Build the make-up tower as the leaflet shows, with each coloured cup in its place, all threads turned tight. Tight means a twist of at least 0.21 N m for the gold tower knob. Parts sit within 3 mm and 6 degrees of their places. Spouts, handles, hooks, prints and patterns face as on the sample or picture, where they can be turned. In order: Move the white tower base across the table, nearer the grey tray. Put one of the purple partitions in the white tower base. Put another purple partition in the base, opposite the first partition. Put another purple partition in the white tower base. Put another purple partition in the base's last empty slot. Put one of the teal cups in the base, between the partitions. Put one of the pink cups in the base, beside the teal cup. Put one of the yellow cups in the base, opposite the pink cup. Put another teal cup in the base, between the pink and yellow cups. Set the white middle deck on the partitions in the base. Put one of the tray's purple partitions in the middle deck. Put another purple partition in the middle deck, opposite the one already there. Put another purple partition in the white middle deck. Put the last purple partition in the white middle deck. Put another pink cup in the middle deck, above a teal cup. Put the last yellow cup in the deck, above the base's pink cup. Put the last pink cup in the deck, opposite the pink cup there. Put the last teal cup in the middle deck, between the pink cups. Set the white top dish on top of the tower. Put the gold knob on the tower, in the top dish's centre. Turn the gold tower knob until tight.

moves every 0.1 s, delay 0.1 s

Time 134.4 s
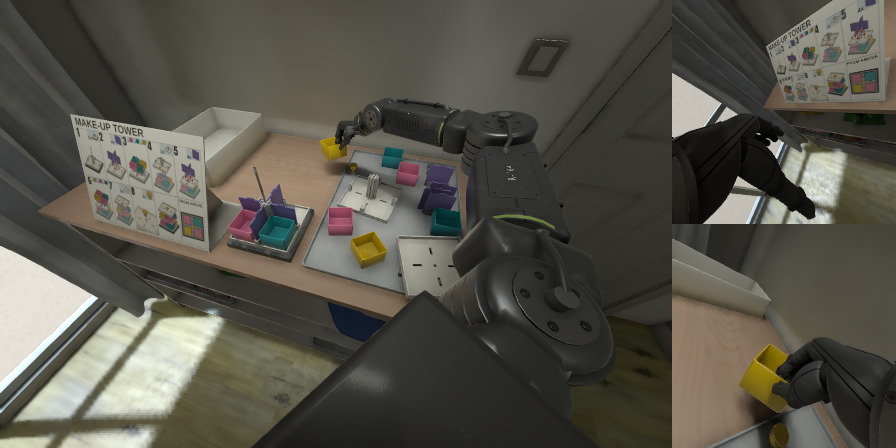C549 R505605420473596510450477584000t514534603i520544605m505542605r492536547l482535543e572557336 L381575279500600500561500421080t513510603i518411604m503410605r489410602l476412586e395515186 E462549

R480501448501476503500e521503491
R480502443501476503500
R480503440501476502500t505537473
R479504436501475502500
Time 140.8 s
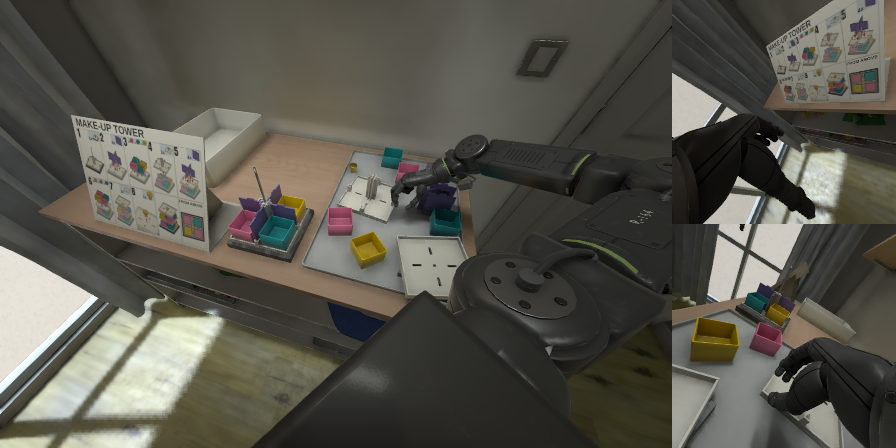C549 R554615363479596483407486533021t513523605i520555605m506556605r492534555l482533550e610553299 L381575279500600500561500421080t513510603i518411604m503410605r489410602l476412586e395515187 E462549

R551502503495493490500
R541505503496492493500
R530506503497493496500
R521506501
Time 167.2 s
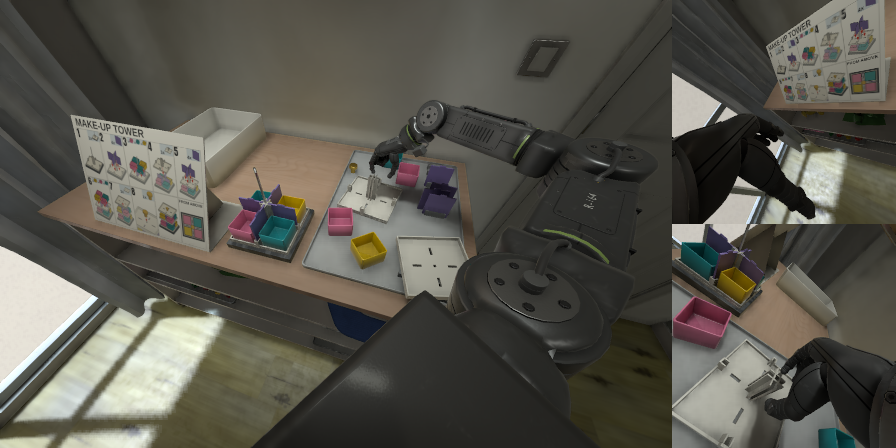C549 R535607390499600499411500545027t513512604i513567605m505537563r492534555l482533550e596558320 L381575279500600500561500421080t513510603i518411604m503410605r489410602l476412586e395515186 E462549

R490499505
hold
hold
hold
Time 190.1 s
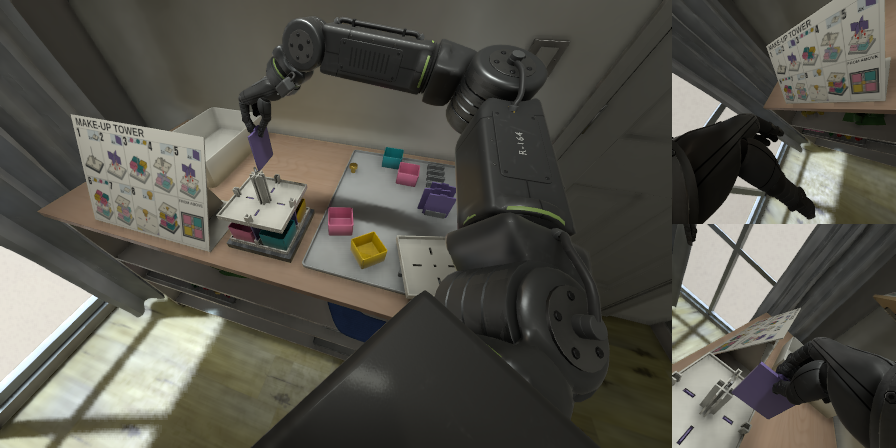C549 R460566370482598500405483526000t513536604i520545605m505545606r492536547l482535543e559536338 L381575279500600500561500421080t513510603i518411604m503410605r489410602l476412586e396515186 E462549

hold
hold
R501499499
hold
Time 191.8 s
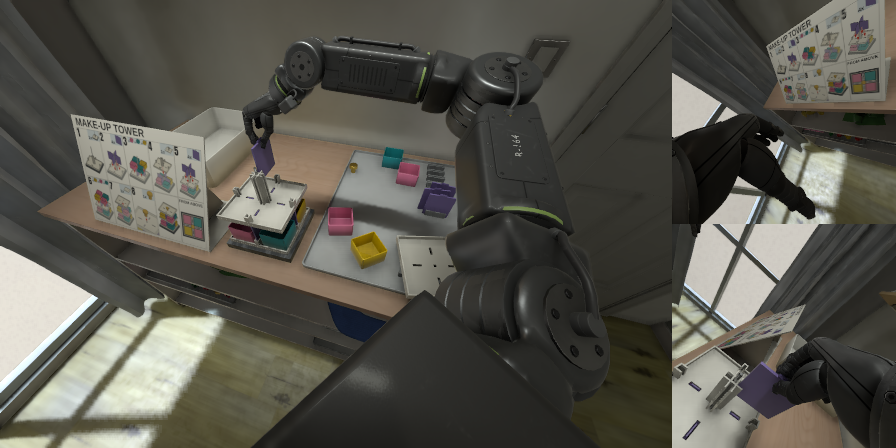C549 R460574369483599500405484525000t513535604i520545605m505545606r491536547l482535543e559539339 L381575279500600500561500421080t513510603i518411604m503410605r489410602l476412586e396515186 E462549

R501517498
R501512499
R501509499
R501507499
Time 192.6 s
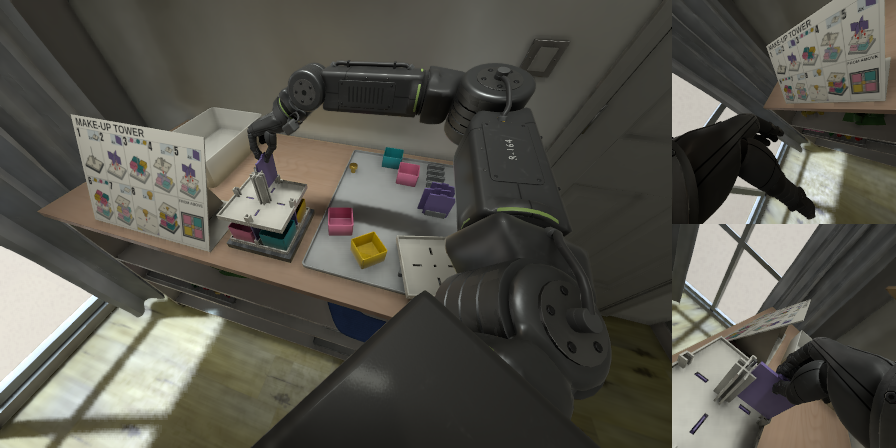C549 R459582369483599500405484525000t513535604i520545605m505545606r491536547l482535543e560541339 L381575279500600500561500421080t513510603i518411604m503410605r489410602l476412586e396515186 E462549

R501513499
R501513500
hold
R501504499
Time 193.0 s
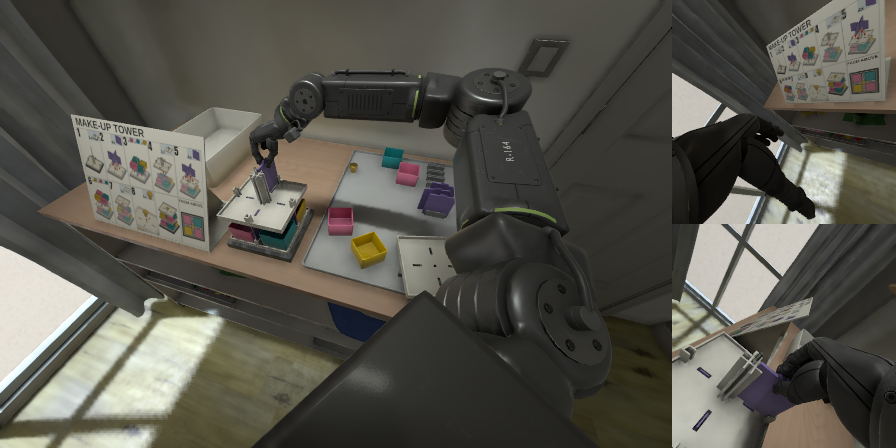C549 R460586369483599500405484525000t513535604i520545605m505545606r491536547l482535543e560543340 L381575279500600500561500421080t513510603i518411604m503410605r489410602l476412586e396515186 E462549

Rt507540471
hold
hold
R501500499t504533480i496481489m498482489
Rt501512495i498493497m499493497
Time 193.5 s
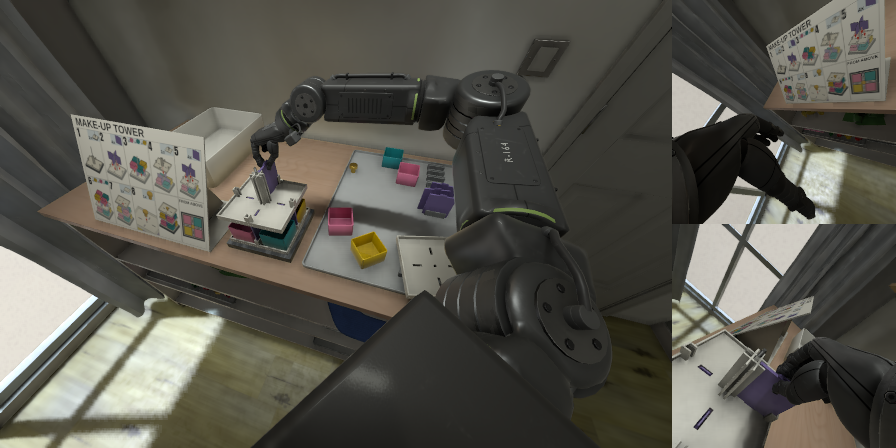C549 R460587369483599500405484525000t513535604i520545605m505545605r491536547l482535543e560543340 L381575279500600500561500421080t513510603i518411604m503410605r489410602l476412586e396515186 E462549

Rt500499500i500501500m500501500
Rt500499500m500501500
R500498499t500499500i501502500m500502500
R500497499t500499500i500502500m500502500
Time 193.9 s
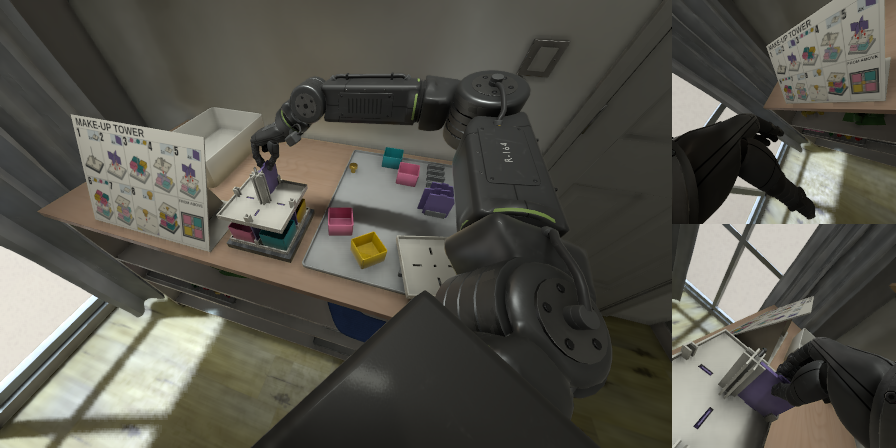C549 R460587369483599500405484525002t513533605i520547605m505547606r491536547l482535543e560543340 L381575279500600500561500421080t513510603i518411604m503410605r489410602l476412586e396515186 E462549

R500490499t500495500i500505500m500505500r500499501l500500501
R501483499t500493500i500506500m500505499r500500503l501498502e500491498
R503474500501502500500t500494500i500504500r500498505l500499504
R508467501501505500500t500497500i500501500r500499503l500499503
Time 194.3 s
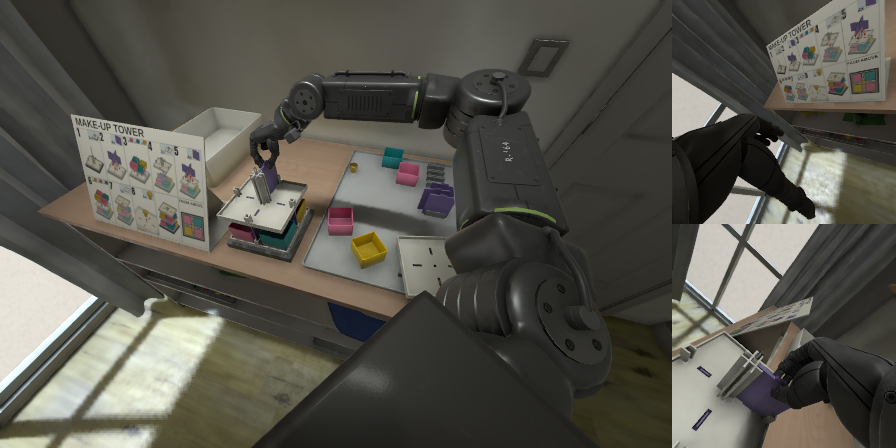C549 R460584369483599500405484525012t513528605i520553605m505552605r491536549l482534544e560541339 L381575279500600500561500421080t513510603i518411604m503410605r489410602l476412586e396515186 E462549

R521463507501511500500r501498503
R535464514500516501500r500498503l500500501
R549477522500520501500r500499503l501500501
R558495527500522502500
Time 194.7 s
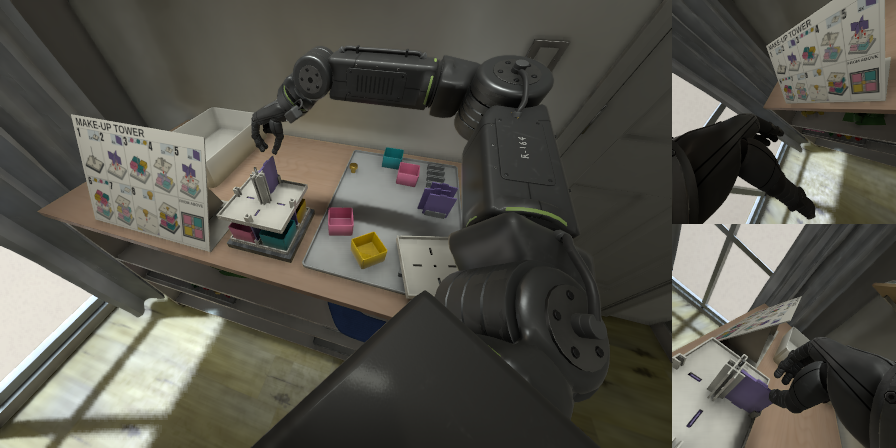C549 R467573372483599503408483537014t513526605i520553605m505553605r492533553l481533547e567538336 L381575279500600500561500421080t513510603i518411604m503410605r489410602l476412586e396515186 E462549

R561513528500523501500l500500501e541514485
R560525528500523501500r500501501l500500501e540519484
R557534526500523501500l500500501e534520485
R555538524501523501500l500500501
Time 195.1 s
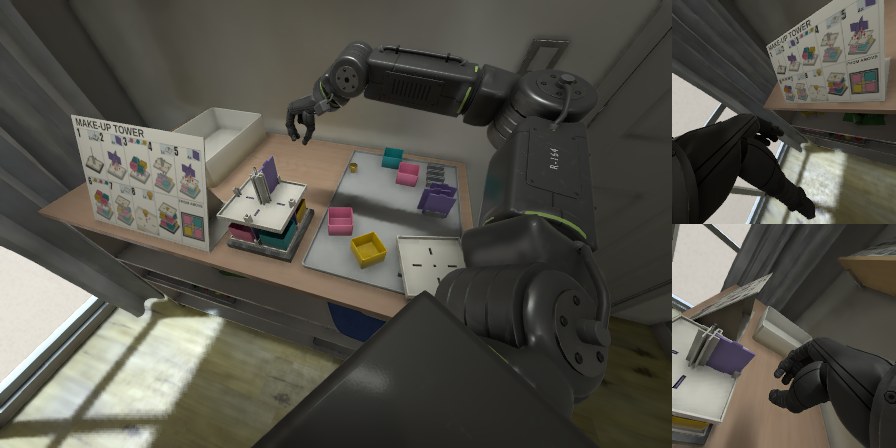C549 R485577382482598507421482558014t513526605i520553605m505553605r491534555l482533548e580544331 L381575279500600500561500421080t513510603i518411604m503410605r489410602l476412586e395515186 E462549

R555541522501524500500r500500501l500500501
R555542520501524500500
R555542518500524500500
R555542516500525499500l501500501
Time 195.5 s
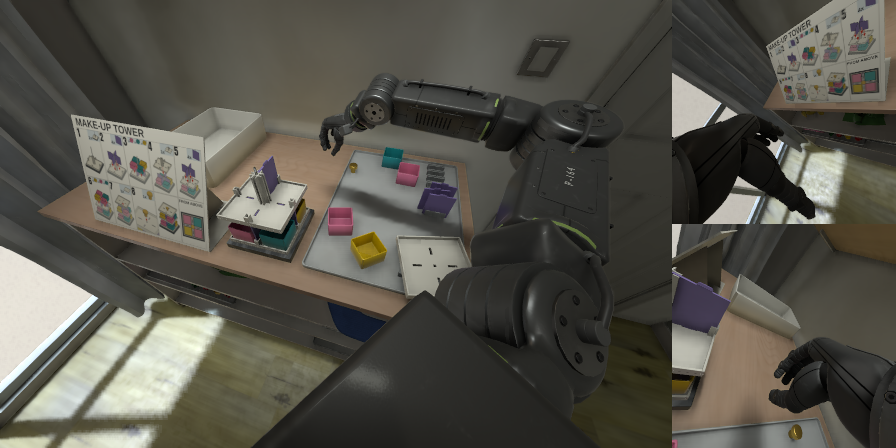C549 R503590390484598512439481577014t513526605i520553605m505553605r492534556l482533549e590552326 L381575279500600500561500421080t513510603i518411604m503410605r489410602l476412586e395515186 E462549

R556539513500525499500
R556535510500525499500
R558531507500525499500
R559526504500525498500
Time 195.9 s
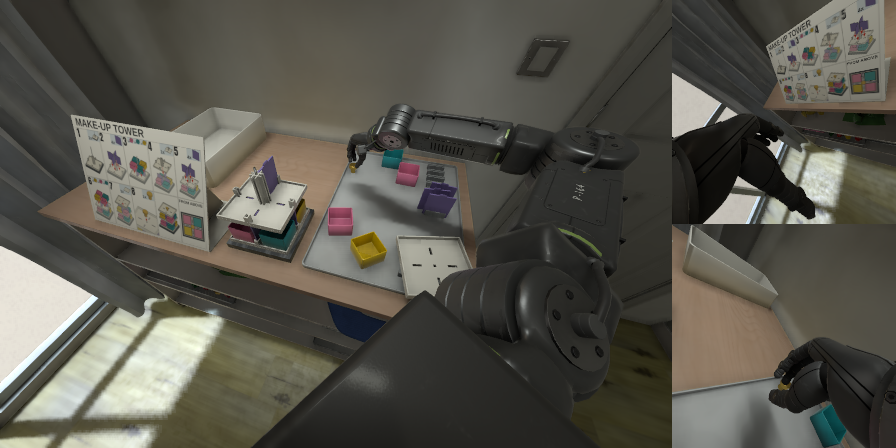C549 R521603394489598516463481591014t513526605i520553605m505553605r492534556l482533550e596558320 L381575279500600500561500421080t513510603i518411604m503410605r489410602l476412586e395515186 E462549

R562521501500525498500
R563515498499525498500
R566509494499525498500
R568503491498525498500
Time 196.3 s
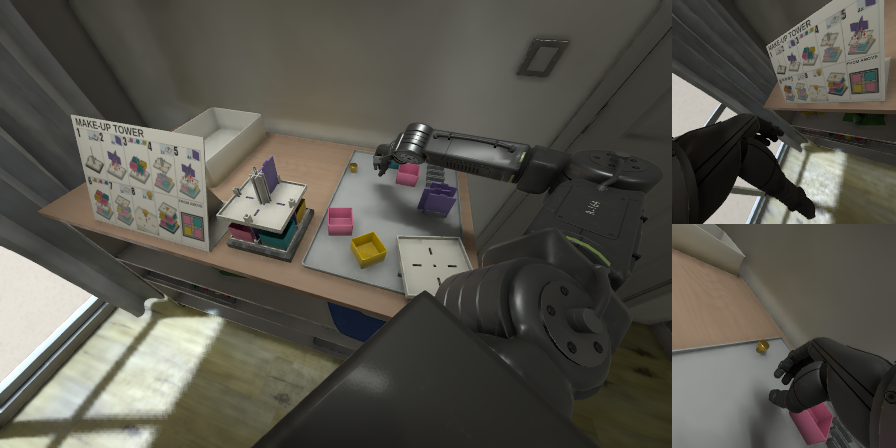C549 R541610395495598517489482598014t513526605i520553605m505553605r492534556l482533550e603562312 L381575279500600500561500421080t513510603i518411604m503410605r489410602l476412586e395515186 E462549

R570498487498525498500
R570495485498525498500e518515467
R567492483498524498500e515515469
R562491482498522498500
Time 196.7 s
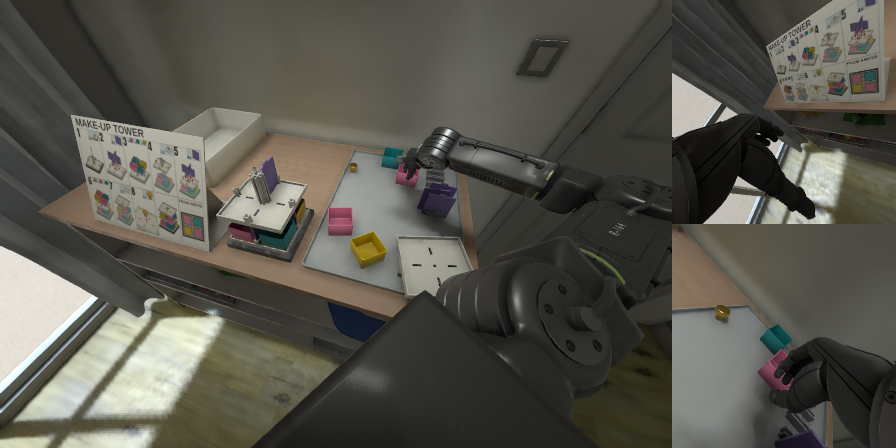C549 R564610391501599516516484597014t513526605i520553605m505553605r492534556l482533550e609567301 L381575279500600500561500421080t513510603i518411604m503410605r489410602l476412586e395515186 E462549

R552492482499519498500
R542494484499515499500
R531496488499511499500
R522498491499508500500
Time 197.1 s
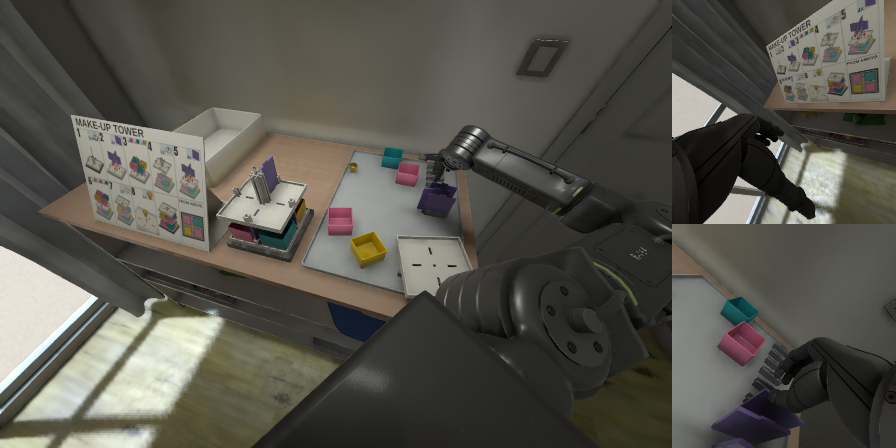C549 R581608386505599514536485592014t513526605i520553605m505553605r492534556l482533550e612569294 L381575279500600500561500421080t513510603i518411604m503410605r489410602l476412586e395515187 E462549

R513499494500505499500
R506499496500503500500
R502499498
hold
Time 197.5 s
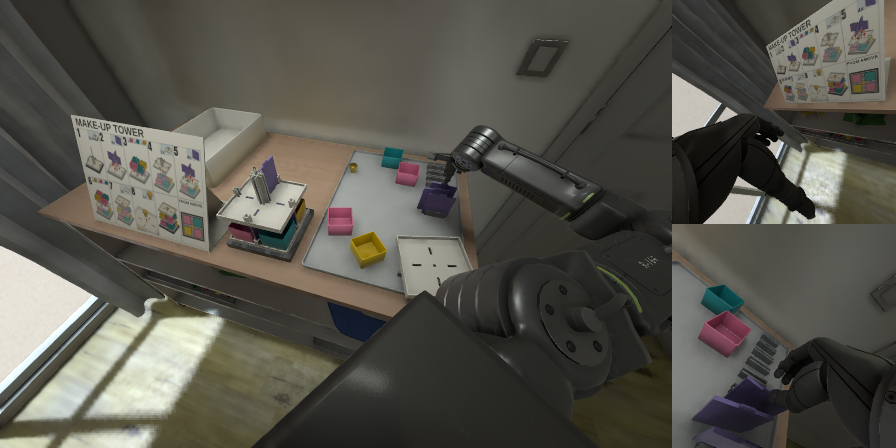C549 R585608385506599513541485590014t513526605i520553605m505553605r492534556l482533550e612570292 L381575279500600500561500421080t513510603i518411604m503410605r489410602l476412586e395515187 E462549

hold
R501504500498500500500
R501509501497500501500
R501512501496501502500
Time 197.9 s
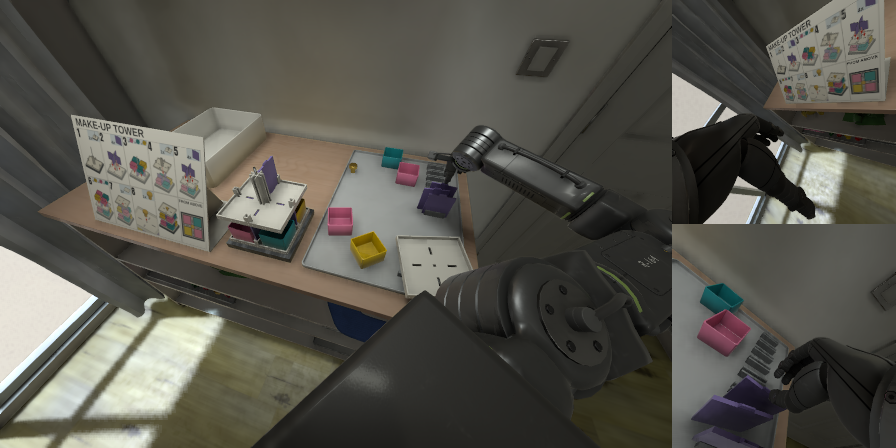C549 R585609385506599511541487590014t513526605i520553605m505553605r492534556l482533550e612569293 L381575279500600500561500421080t513510603i518411604m503410605r489410602l476412586e395515187 E462549

R501513501496501502500
R501511500
R501509499
R500507499
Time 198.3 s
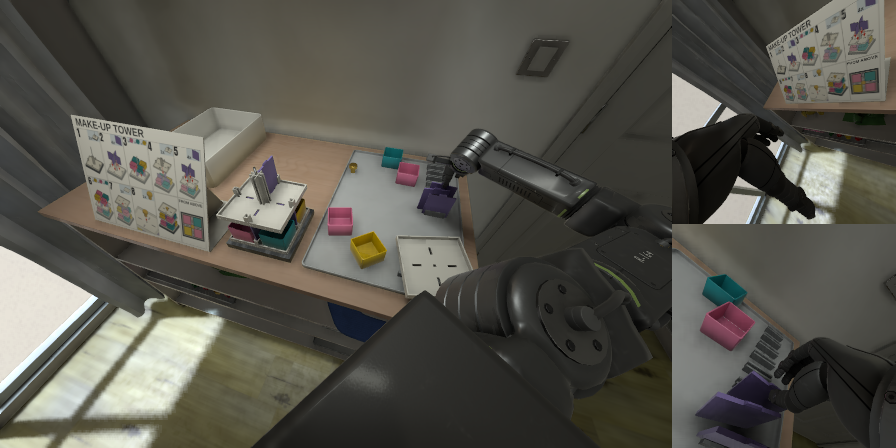C549 R586613385504600508542491590014t513526605i520553605m505553605r492534556l482533550e612569294 L381575279500600500561500421080t513510603i518411604m503410605r489410602l476412586e395515187 E462549

R500506499
R500506499
R500506500
hold
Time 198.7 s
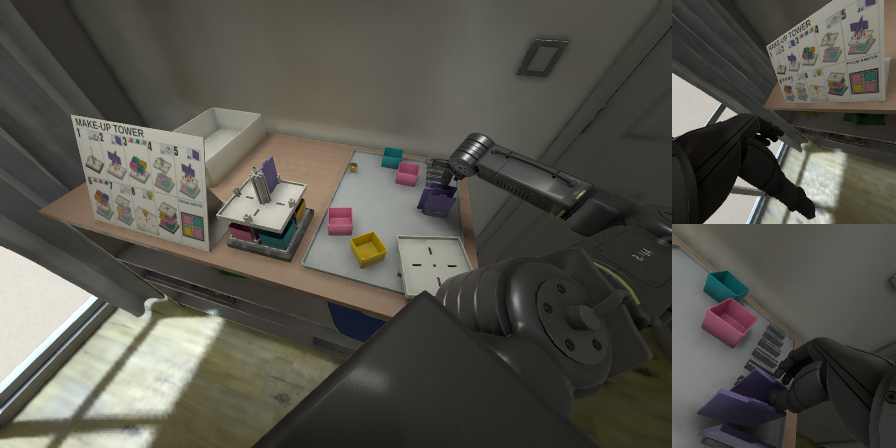C549 R586615385504600508542491590014t513526605i520553605m505553605r492534556l482533550e612569294 L381575279500600500561500421080t513510603i518411604m503410605r489410602l476412586e395515187 E462549

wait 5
R500499498
hold
hold
hold
R500500499t500503500i500497500m500498500
R500501499t500505500i500495500m500495500
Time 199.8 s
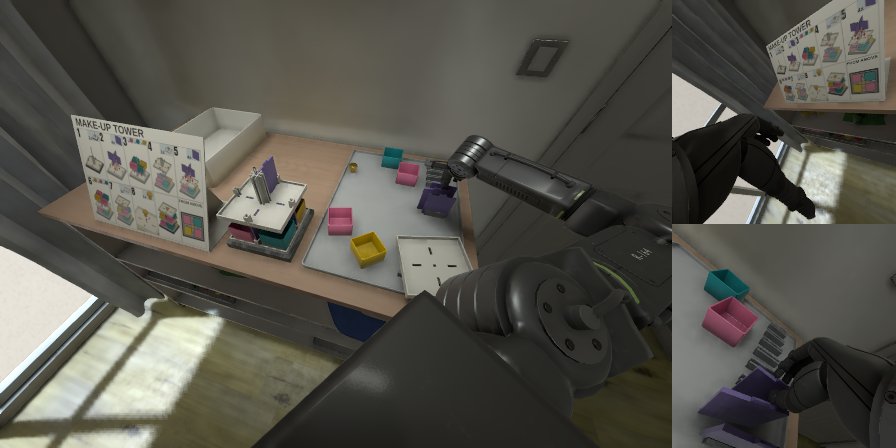C549 R586616385504600508542491590014t513526605i520552605m505553605r492534556l482533550e612569294 L381575279500600500561500421080t513510603i518411604m503410605r489410602l476412586e395515187 E462549

Ri500495500
R500499499t500505500i500494500m500495500
R500499499t500505500i500494500m500495500
Rt500505500i500494500m500495500
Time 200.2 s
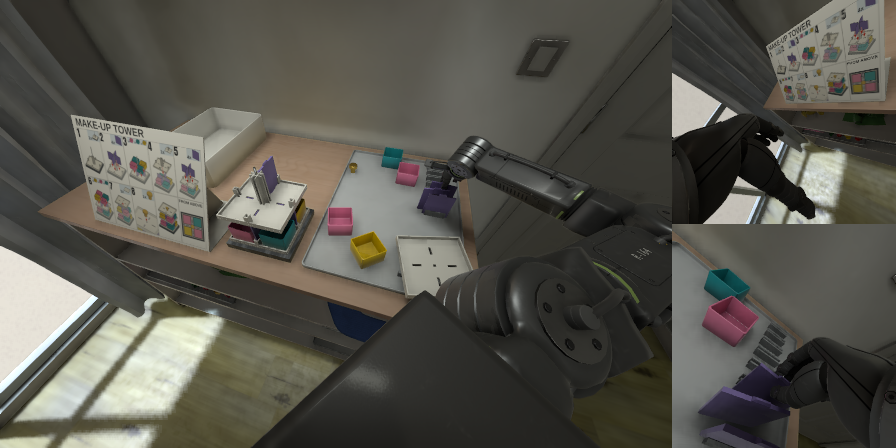C549 R586616385504600508542491590003t513531605i520546606m505547605r492534556l482533550e612569294 L381575279500600500561500421080t513510603i518411604m503410605r489410602l476412586e395515187 E462549

Rt499500500i500498500m500495500
R500498499t502518492i497491496m499493496r500500499l500500499
R500490499t505535480i495483491m499485490r500500497l500500498
R500481499t508545466i494479487m498481485
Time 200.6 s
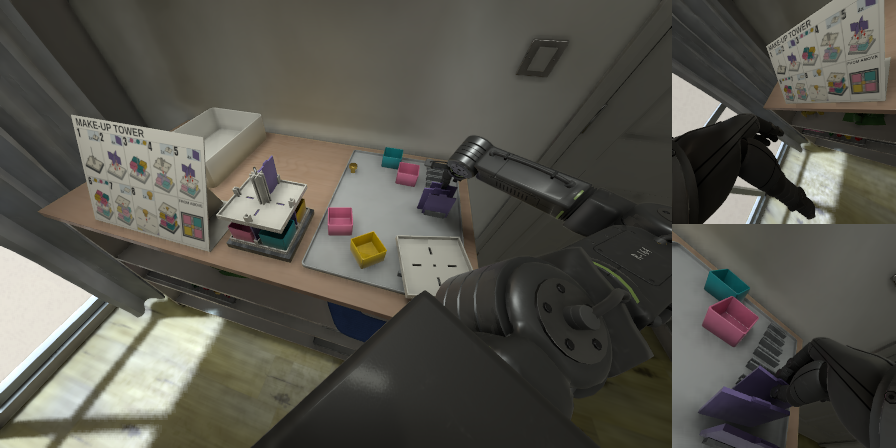C549 R586616385504600508542491590000t512532605i519543606m504544605r492534555l482533549e612568294 L381575279500600500561500421080t513510603i518411604m503410605r489410602l476412586e395515187 E462549

R500472498500499500500i495479486l500500498
R497467499500498500500t508543468i493477486m499480486r500500498l501500498
R488468504501493500500i493476486m498479485r500500498e499492505
R477470511502487501500t508541469m498478485r500500498l501500498e497489511
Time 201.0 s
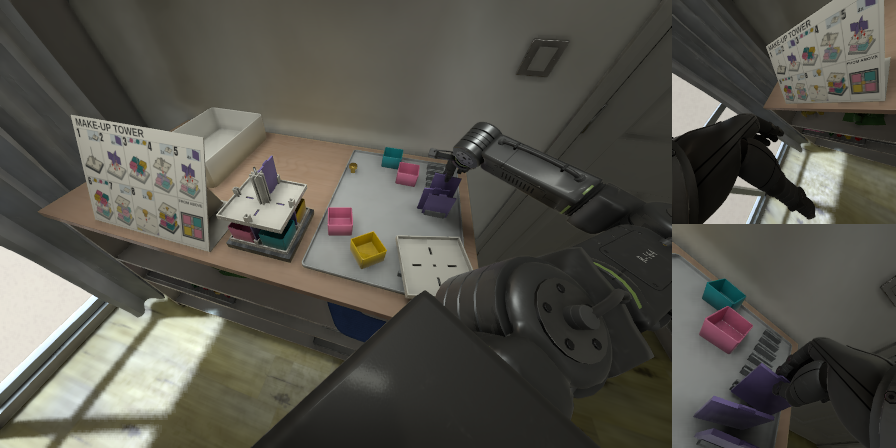C549 R585606386504600508540491591000t513534604i520544606m505545605r492534552l483533547e612567295 L381575279500600500561500421080t513510603i518411604m503410605r489410602l476412586e395515187 E462549

R462473516503481501500e494489517
R449473517503478501500r500500498l500500498e490490524
R440474512503477501500
R435474506503476502500
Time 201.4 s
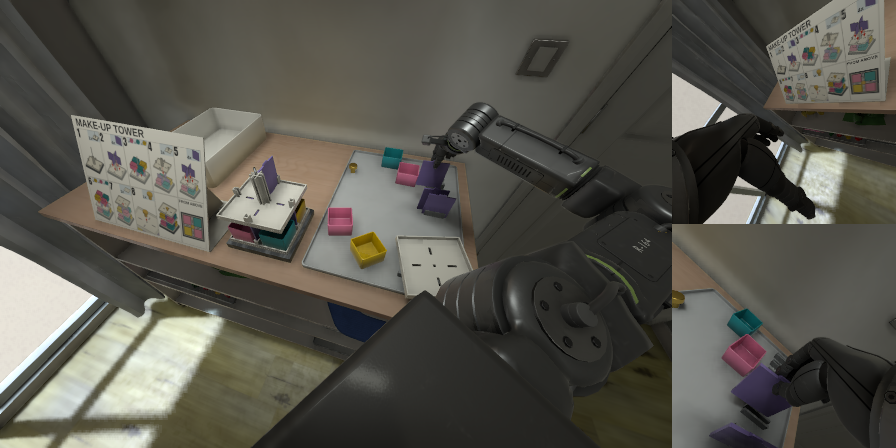C549 R570598391501599511519489598000t513534604i520544606m505545605r492533550l482533545e609564301 L381575279500600500561500421080t513510603i518411604m503410605r489410602l476412586e395515187 E462549

R433476498503476502500r500501498l500501499
R433477492502476502500
R433478485502476501500
R435479481501476501500
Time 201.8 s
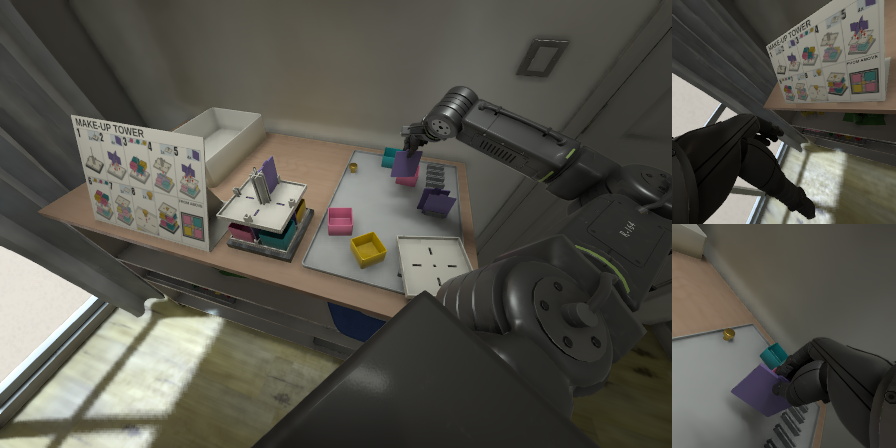C549 R549591390496599513493486599000t513534604i520544606m505545605r492534548l482534544e605561308 L381575279500600500561500421080t513510603i518411604m503410605r489410602l476412586e395515186 E462549

R436479476501476501500
R437480472500476501500r500501499l500501499
R438479469500475501500
R440479467500475501500
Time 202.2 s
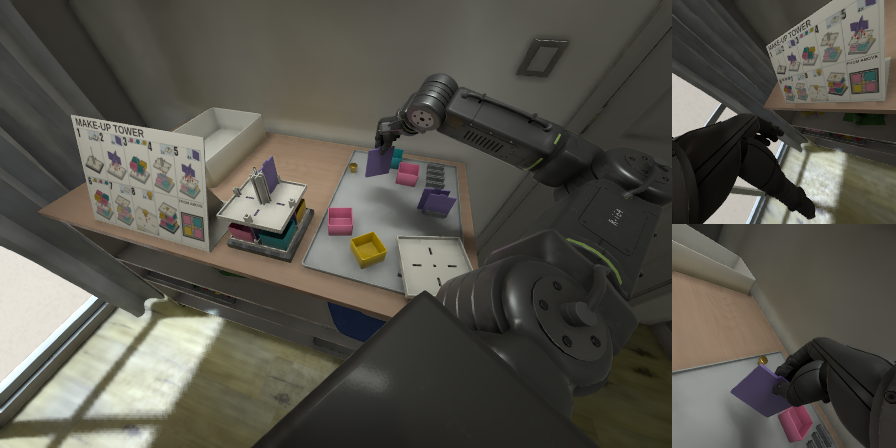C549 R528584382492599512467486593000t513535604i520544606m505545605r492535548l482535543e601558314 L381575279500600500561500421080t513510603i518411604m503410605r489410602l476412586e395515186 E462549

R441478465500475501500
R442477464500476501500
R443477463499476501500t508541470i492475485r499501499
R443476462499475501500e474483522
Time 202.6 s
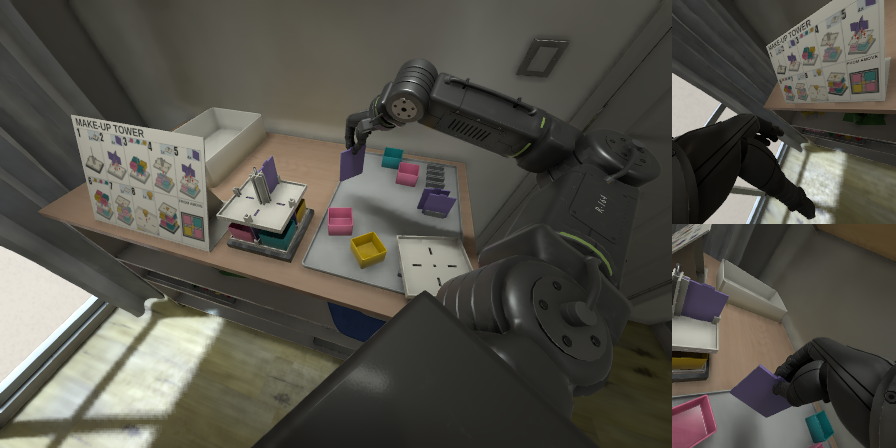C549 R509577371489599510443485581000t513535604i520544606m505545605r492535547l482535543e595555321 L381575279500600500561500421080t513510603i518411604m503410605r489410602l476412586e395515186 E462549

R444476461499475500500
R444475462500475500500
R444475462500475500500
R443475464500475501500
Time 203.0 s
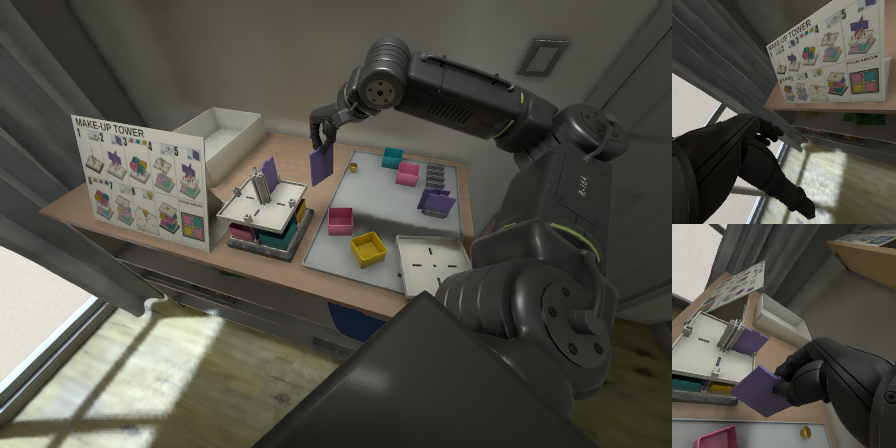C549 R490570359487599506423486562000t513535604i521544606m505545605r491536547l482535543e586549328 L381575279500600500561500421080t513510603i518411604m503410605r489410602l476412586e395515186 E462549

R441476467500475501500e457476522
R440478470500476501500
R440482476499477501500
R442487482499480501500
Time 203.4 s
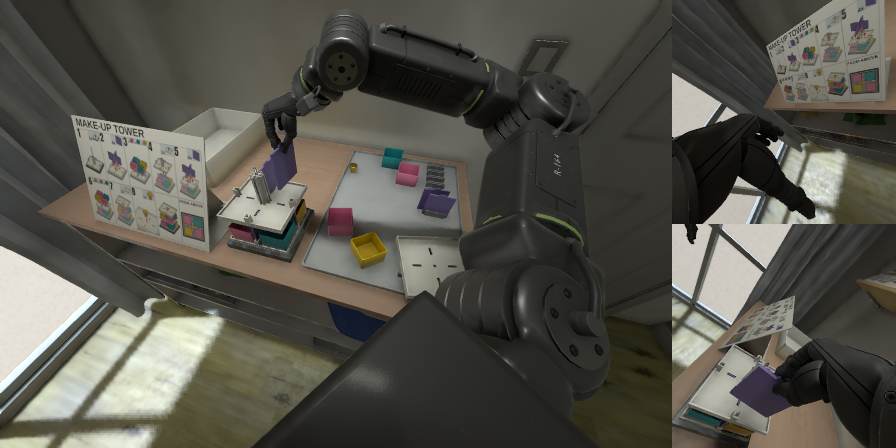C549 R471563350486599502409486539000t513535604i521544606m505545605r491536547l482535543e571541335 L381575279500600500561500421080t513510603i518411604m503410605r489410602l476412586e395515186 E462549

R449492489500484501500
R458497494500488501500
R470500498500492501500
R479501499500494501500
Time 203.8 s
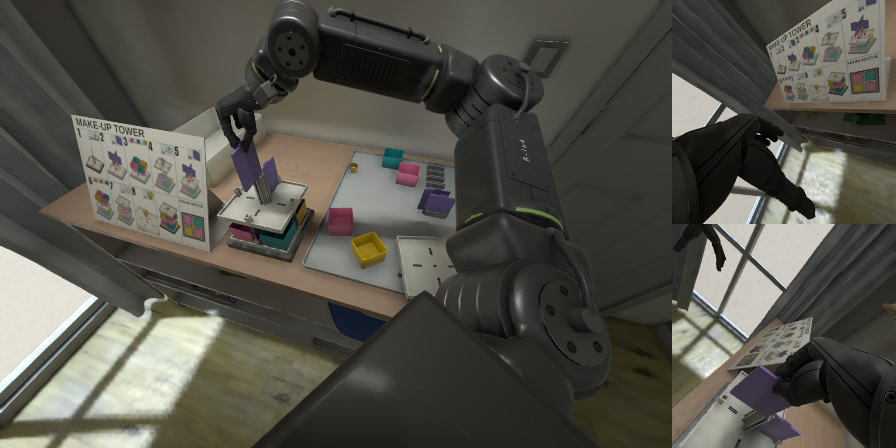C549 R456561347485599499404486524000t513535604i521544606m505545605r491536547l482535543e558539339 L381576279500600500561500421080t513510603i518411604m503410605r489410602l476412586e396515186 E462549

R488501500
hold
hold
hold
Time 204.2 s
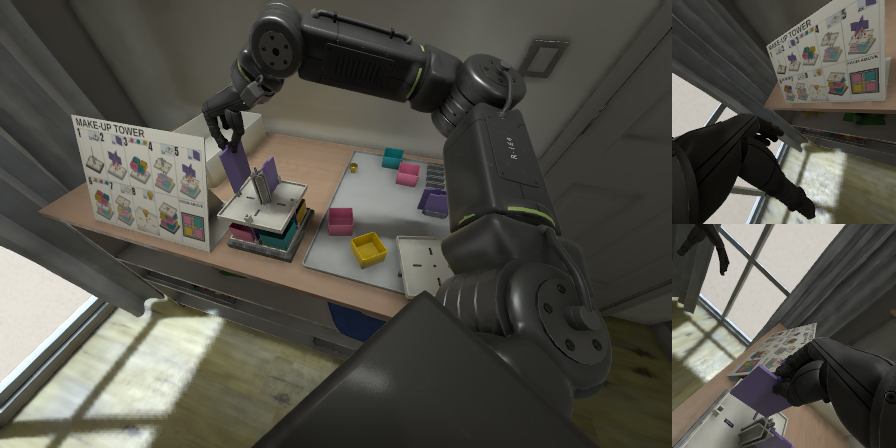C549 R453562347485599498403485521000t513535604i521544606m505545605r491536547l482535543e555539340 L381575279500600500561500421080t513510603i518411604m503410605r489410602l476412586e396515186 E462549

Ri492474484m498478484
hold
hold
hold
R502500500
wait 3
